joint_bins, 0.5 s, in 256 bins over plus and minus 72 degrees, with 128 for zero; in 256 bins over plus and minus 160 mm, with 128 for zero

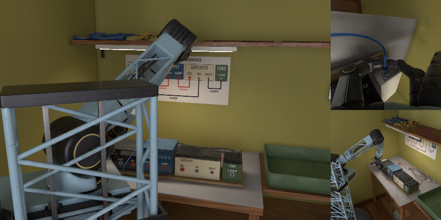R joints 69 54 48 126 58 0 -146, 642 -136 54, 50 37 -78, 50 62 61, 4, tips 0 -17 159, 30 125 157, 0 11 160, -30 126 155. Torso joints 537. Base. Camera -719 98 636, 88 -40 -24, -41 -91 1

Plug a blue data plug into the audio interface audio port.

129 129 129 128 127 127 128 0 128 128 128 128 128 128 128 128 128 128 128 128 128 128 128 128
